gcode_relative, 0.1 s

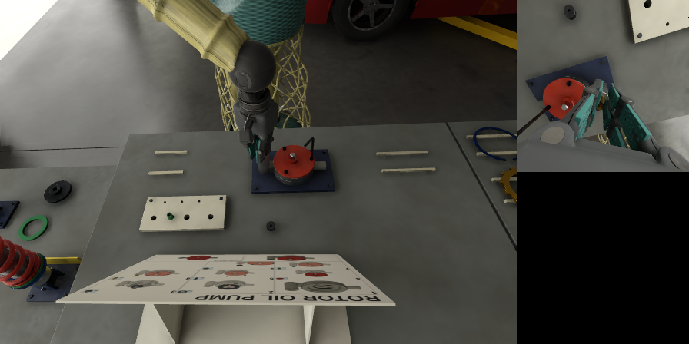R 677 -315 111, 0 1 -100, -85 -53 0, 13. Base. Camera 1091 -475 632, -55 20 -81, 42 91 -6

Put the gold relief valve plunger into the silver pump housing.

G91 G1 X-0.3 Y0.3 Z-3.1 A0.0 B0.0 C0.0 S0.0
